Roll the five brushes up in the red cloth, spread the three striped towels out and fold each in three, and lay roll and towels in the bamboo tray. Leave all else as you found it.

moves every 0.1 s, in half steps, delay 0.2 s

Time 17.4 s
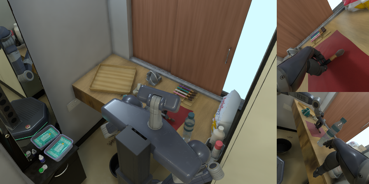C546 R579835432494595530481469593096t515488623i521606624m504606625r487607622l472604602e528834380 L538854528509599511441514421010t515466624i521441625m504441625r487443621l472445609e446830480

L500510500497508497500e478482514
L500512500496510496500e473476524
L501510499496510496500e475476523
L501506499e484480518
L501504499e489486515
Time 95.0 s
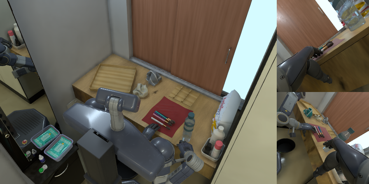C546 R556828434498598520489479597096t515488623i521606624m504606625r487607622l472604602e520841378 L522868499540574554456567441095t515508624i521398625m504398625r487399622l472399604e453815515

L491500490m500502501e483512494
L491500490e483512491
L491502490i500502501e483514491
L491502490m500503500e485514492
L492500488e485514492
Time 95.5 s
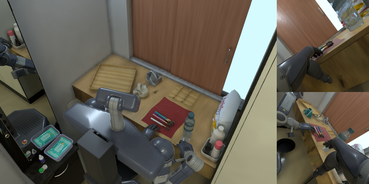C546 R556828434498598520489479597096t515488623i521606624m504606625r487607622l472604602e520841378 L521868496540574554456567440095t515508624i521398624m504397625r487399622l472399604e448819513

L492500488m500504500e483512491
L491500490i500503501e483512491
L491502490e486510491
Lm500504500e492506494
Li500503501
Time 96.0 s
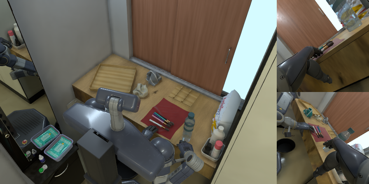C546 R556828434498598520489479597096t515488623i521606624m504606625r487607622l472604602e520841378 L519868494540574554456567440095t515508624i521398625m504398625r487399622l472399604e445821511

Lm500504501
Li500504502
hold
hold
L499502499
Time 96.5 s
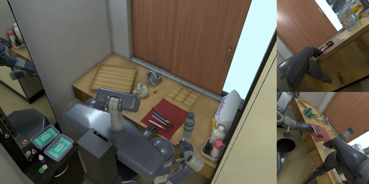C546 R556828434498598520489479597096t515488623i521606624m504606625r487607622l472604602e520841378 L518868494540574554456567441095t515508624i521398625m504398625r487399622l472399604e444822510

hold
hold
Lm499504500
hold
Li501504501
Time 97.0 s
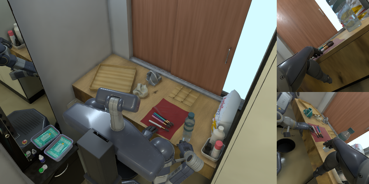C546 R556828434498598520489479597096t515488623i521606624m504606625r487607622l472604602e520841378 L518868493541574554456567441094t515508624i521398626m504398626r487399622l472399604e444822510

Lm500504500
hold
Li501505501
hold
hold
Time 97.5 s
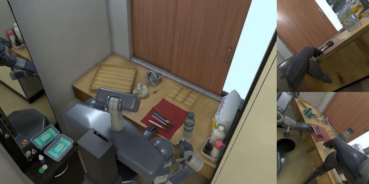C546 R556828434498598520489479597096t515488623i521606624m504606625r487607622l472604602e520841378 L518868494541574554456567441094t515508624i521398625m504399625r487399622l472399604e444822510

hold
hold
hold
Li500504501
hold
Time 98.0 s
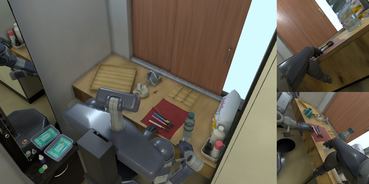C546 R556828434498598520489479597096t515488623i521606624m504606625r487607622l472604602e520841378 L519868494540574554456567441094t515508624i521399625m504399625r487399622l472399604e444822510

hold
hold
hold
hold
hold
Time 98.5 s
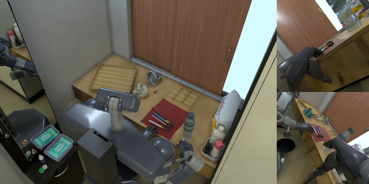C546 R556828434498598520489479597096t515488623i521606624m504606625r487607622l472604602e520841378 L519868494540574554456567441094t515508624i521399625m504399625r487399622l472399604e444822510

Lm500503501
hold
hold
hold
hold
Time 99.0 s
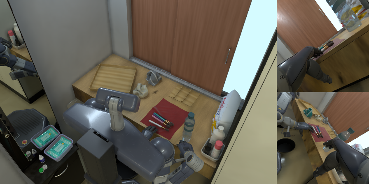C546 R556828434498598520489479597096t515488623i521606624m504606625r487607622l472604602e520841378 L518868494540574554456567441094t515508624i521399625m504399625r487399622l472399604e444822510

hold
hold
hold
hold
hold
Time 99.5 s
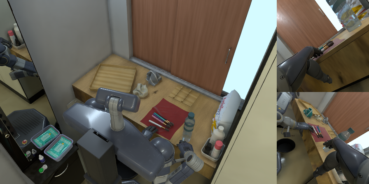C546 R556828434498598520489479597096t515488623i521606624m504606625r487607622l472604602e520841378 L518868494540574554456567441094t515508624i521399625m504399625r487399622l472399604e444822510

hold
L496502496m500504500
L493502493
L492502491
L491502490
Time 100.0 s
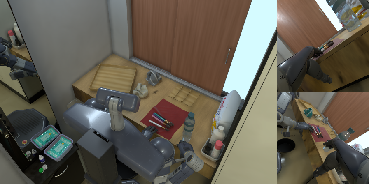C546 R556828434498598520489479597096t515488623i521606624m504606625r487607622l472604602e520841378 L518868493540574554456567441094t515508624i521399625m504399625r487399622l472399604e444822510

L491502490
L492502491
L493502490
L493502490
L492502491
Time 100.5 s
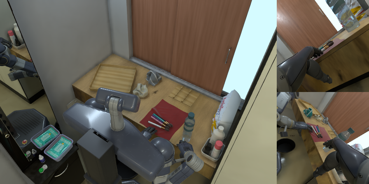C546 R556828434498598520489479597096t515488623i521606624m504606625r487607622l472604602e520841378 L516868491540574554456567441094t515508624i521399625m504399625r487399622l472399604e444823509

L491502490
L491502490
L492502491
L495498494m500503500
L497494497t500499500i500503501m500502500r500503500l500502501e489504497
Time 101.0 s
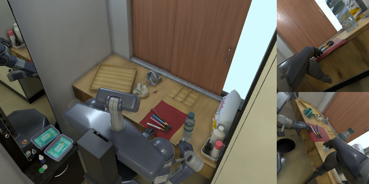C546 R556828434498598520489479597096t515488623i521606624m504606625r487607622l472604602e520841378 L514868489540574554456567440094t515508624i521399625m504399625r487399622l472399604e444824508

L500492503t500493501i500504501m500502500r500506500l500505503e487502501
L501490504t500489502i500504501m500502500r500506500
L501492504t500499500i500500499m500501500
L501494504t500493501i500502500m500503500r500502500l500502501
L501494504t500503499i500499499m500504500r500502500
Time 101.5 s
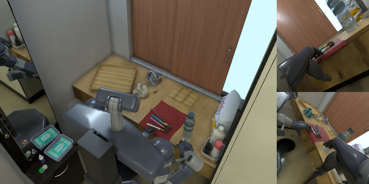C546 R556828434498598521489479597096t515488623i521606624m504606625r487607622l472604602e520841378 L515866489540575553456567440082t515500626i521404627m504402625r488405622l472405607e442824509

L503494503t500500499i500503499m500505500r500504500l500502501
L503494503t500501499m500505500r500504500
L503494503t500495499i500506500m500505500r500504500l500504502
L501494504t500497500i500506500m500505500r500504500
L501494504t500493500i500506500m500505500r500504500l500504501
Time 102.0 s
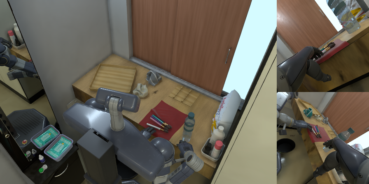C546 R556828434498598520489479597096t515488623i521606624m504606625r487607622l472604602e520841378 L516865490540574553456567440076t515499625i521407625m504409625r488409622l472408608e442823510

L503496503i500505500m500505500r500505500l500504500
L503496503t500492500i500505500m500505500r500505500l500505500
L500494503t500497500i500506500m500505500r500505500l500504500
L500494503t500497500i500505500m500505500r500505500l500505500
L501494504t500497500i500505500m500505500r500505500l500504500
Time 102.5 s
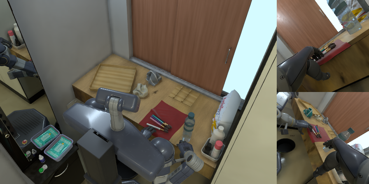C546 R556828434498598520489479597096t515488623i521606624m504606625r487607622l472604602e520841378 L516864491540574553456567440059t515490625i521416625m504416625r488416622l472415609e442823510

L503494503t500492500i500505500m500505500r500505500l500505500
L503494503t500496500i500505500m500505500r500505500l500504500
L503496503t500493500i500505500m500505500r500505500l500505500
L501496504t500496500i500505500m500505500r500505500l500505500
L500494503t500496500i500505500m500505500r500504500
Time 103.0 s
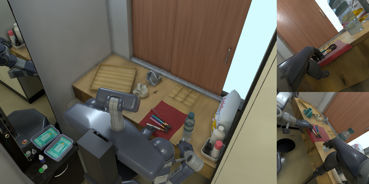C546 R556828434498598520489479597096t515488623i521606624m504606625r487607622l472604602e520841378 L517862493540574553456567440045t515484625i521424625m504424625r488424622l472423609e442822511

Lt500496500
Lt500493499i500503500m500501500
Lt500497500i500501500
hold
L500500500501500499500t500502500i500498500r500499500l500499500
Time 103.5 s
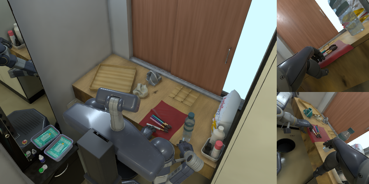C546 R556828434498598520489479597096t515488623i521606624m504606625r487607622l472604602e520841378 L518862493540574553456567440033t515477624i521429625m504429625r488428622l472426609e442822511

L499502499506500495500
L497504497512500492500e494512487
L497504497513500491500
L497504497513500491500e492514485
L501502501
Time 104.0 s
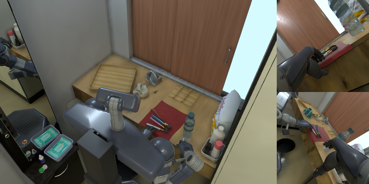C546 R556828434498598520489479597096t515488623i521606624m504606625r487607622l472604602e520841378 L518862493544568558459573445036t515478624i521428625m504428625r488427622l472425609e441823509

L505500509
L508500512
L507500510
L507498510
L507498510t500498500i500503500m500502500r500503500l500502500
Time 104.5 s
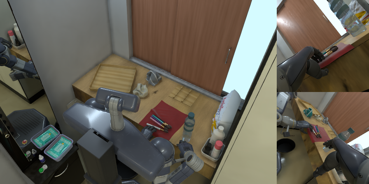C546 R556828434498598520489479597096t515488623i521606624m504606625r487607622l472604602e520841378 L519863495545566561461576448036t515478624i521428625m504428625r488427622l472425609e441824509

L504498504t501493499
L499496499t500497500m500503500r500504500l500503500
L496494496t500496500i500502500m500501500r500503500l501504500
L496494496t501489498i500506499m500503499r500505500l501506500
L496494496t500499500i500502500m500502500
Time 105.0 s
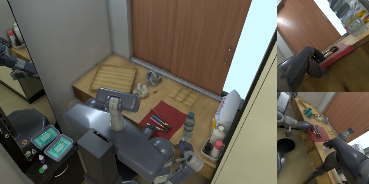C546 R556828434498598520489479597096t515488623i521606624m504606625r487607622l472604602e520841378 L520862496545566560461576448029t515474624i521430625m504431625r488431622l472428609e441824509

L496494496t500494498i500504499m500503499r500505500l500505500
L496496496t499502501i500501500m500502500e492504497
L496496496t499500501i500503500m500504500r500504500l500504500e486508494
L496494496t500501502i500502501r500503500l500503500
L497494497t500498501i500503501m500504501r500505500l500505500
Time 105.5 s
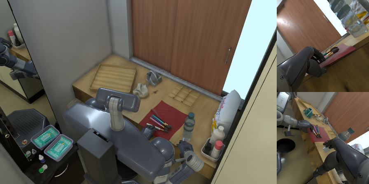C546 R556828434498598520489479597096t515488623i521606624m504606625r487607622l472604602e520841378 L519861495545566560461576448019t515469624i521435625m504434625r488437622l473435609e439824509

L497496497t500496500i500504500m500504500
L496496496t500494500i500506500m500504500r500506500l500505500
L496494496t500495500i500506500m500505500r500506500l500505500
Lt500495500i500505500m500504500r500506500l500505500
Lt500495500i500506500m500505500r500506500l500505500
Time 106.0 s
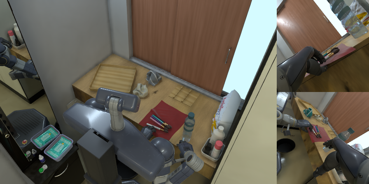C546 R556828434498598520489479597096t515488623i521606624m504606625r487607622l472604602e520841378 L519859495545566561461576448008t515464625i521442626m504441625r488445622l472442609e439825509

L499498499t500495500i500506500m500505500r500506500l500505500
Lt500495500i500506500m500505500l500505500
Lt500494500i500507498m500505500l500504500
Lt500493499m500505500
Lt500495499i500503499m500505500
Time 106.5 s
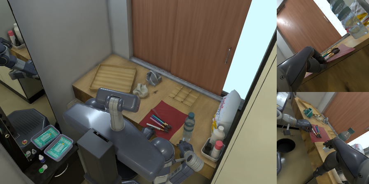C546 R556828434498598520489479597096t515488623i521606624m504606625r487607622l472604602e520841378 L519859495545566561461576448000t515460625i521448626m504447625r488452622l472449609e439824509

Lt501488496i499506498m500502499
Lt502476491i498512495m500504496
Lt504467485i498517492m500507495
Lt505466485
Li499519492
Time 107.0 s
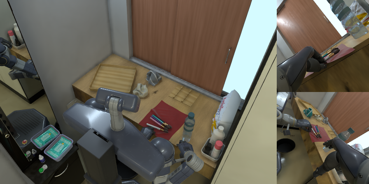C546 R556828434498598520489479597096t515488623i521606624m504606625r487607622l472604602e520841378 L519859495545566561461576448000t513459625i520449626m504449625r488453622l472451609e439824509

hold
hold
hold
hold
hold
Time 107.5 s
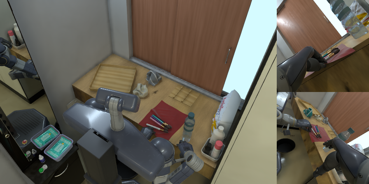C546 R556828434498598520489479597096t515488623i521606624m504606625r487607622l472604602e520841378 L519859495545566561461576448000t514457625i522450626m503449625r488453622l472451609e439824509

hold
hold
hold
hold
hold
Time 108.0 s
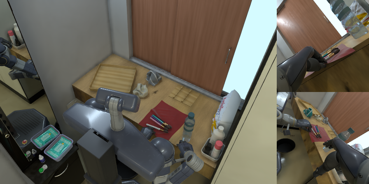C546 R556828434498598520489479597096t515488623i521606624m504606625r487607622l472604602e520841378 L519859495545566561461576448000t514457625i522450626m503449625r488453622l472451609e439824509

hold
hold
hold
hold
hold
